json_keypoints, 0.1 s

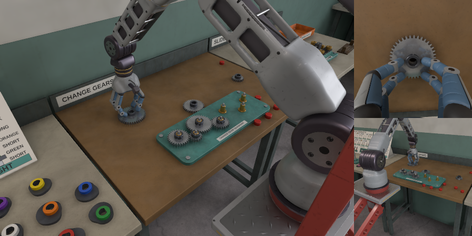R 891 107 25, 1 0 -100, 5 100 1, 36, tips 18 -26 146, 18 26 146, -18 26 146, -18 -26 146. Base. Camera 169 477 608, 60 -50 -62, -64 -76 0
{"arm": {"points": [889.8, 106.3, 145.3, 889.2, 79.0, 25.1, 891.8, 134.8, 25.4], "thumb": [18.4, -26.0, 146.4], "index": [18.4, 25.9, 146.5], "middle": [-18.4, 26.0, 146.1], "ring": [-18.4, -25.9, 146.5]}, "base": [0.0, 0.0, 0.000]}

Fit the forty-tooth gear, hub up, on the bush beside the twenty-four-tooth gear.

{"arm": {"points": [889.7, 106.3, 144.2, 889.4, 86.1, 24.1, 891.4, 127.7, 24.3], "thumb": [18.4, -18.3, 146.3], "index": [18.4, 17.2, 146.5], "middle": [-18.4, 18.4, 146.1], "ring": [-18.4, -17.2, 146.5]}, "base": [0.0, 0.1, 0.000]}
